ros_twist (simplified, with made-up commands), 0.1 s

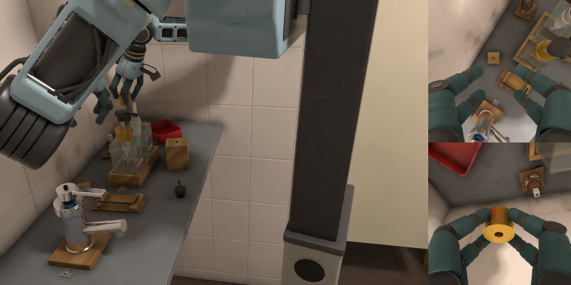R 516 -222 989, 39 -3 -92, -4 100 -5, 18, tips 19 -17 130, 19 17 130, -19 16 130, -19 -18 130. L 427 41 1048, 29 -16 -94, -68 -72 -9, 39, tips 19 28 131, 19 -28 131, -19 -28 131, -19 28 131. Base. Camera -150 623 1376, 36 -81 -47, -92 -39 -2

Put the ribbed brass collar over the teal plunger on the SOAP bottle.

right_twist: {linear: {x: -0.134, y: 0.125, z: 0.142}, angular: {x: -0.06, y: -0.05, z: -0.23}}
right_gripper: {position: 0.003}
right_thumb: {thumb_x: 0.000, thumb_y: 0.000, thumb_z: 0.000}
right_index: {index_x: 0.000, index_y: 0.000, index_z: 0.000}
right_middle: {middle_x: 0.000, middle_y: 0.000, middle_z: 0.000}
right_ring: {ring_x: 0.000, ring_y: 0.000, ring_z: 0.000}
left_twist: {linear: {x: 0.000, y: 0.000, z: 0.000}, angular: {x: 0.00, y: 0.00, z: 0.00}}
left_gripper: {position: 0.040}
left_thumb: {thumb_x: 0.000, thumb_y: 0.000, thumb_z: 0.000}
left_index: {index_x: 0.000, index_y: 0.000, index_z: 0.000}
left_middle: {middle_x: 0.000, middle_y: 0.000, middle_z: 0.000}
left_ring: {ring_x: 0.000, ring_y: 0.000, ring_z: 0.000}
cmd_vel: {linear: {x: 0.000, y: 0.000}, angular: {z: 0.00}}
